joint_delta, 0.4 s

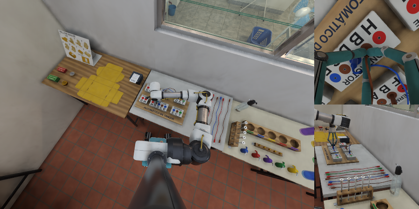R joints 76 21 -94 113 73 -87 97, 463 50 83, 1 -1 -100, 100 -5 1, 4, tips 0 -6 200, 6 4 200, -10 5 200. Torso joints 411. Base. Camera 42 1 1108, 36 3 -93, 8 -100 0

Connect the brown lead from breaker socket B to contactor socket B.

R499502499500499501500507t500497499i503502499m496502500 B500500500
